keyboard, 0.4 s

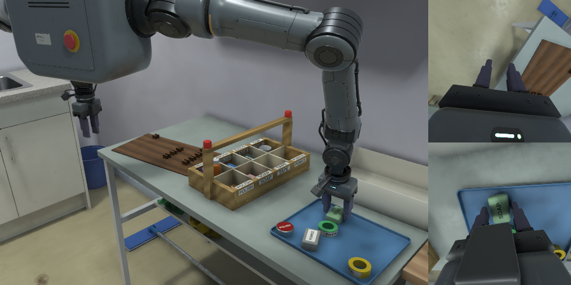R 342 635 935, 13 98 16, 75 0 -66, 52. L -474 520 1314, 0 100 0, 51 1 86, 34. Base. Camera 666, -1 40 92, 100 3 0

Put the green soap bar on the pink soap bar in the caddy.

R> f6 w1
